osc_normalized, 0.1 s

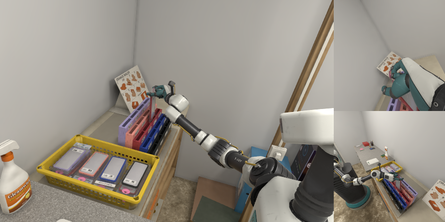R 580 -726 1175, 95 -7 -29, 0 -98 21, 40, tips 16 19 124, 21 42 64, 3 107 126, -10 38 59, -21 38 54. Base. Camera 244 379 1650, 18 -87 -45, -95 -27 13

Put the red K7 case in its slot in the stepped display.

[-0.001, -0.014, -0.005, 0.016, 0.000, 0.000, 0.48, 0.000, 0.000, 0.000, 0.000, 0.000, 0.000, 0.000, 0.000, 0.000, 0.000, 0.000, 0.000, 0.000, 0.000, 0.000, 0.000, 0.000, 0.000]
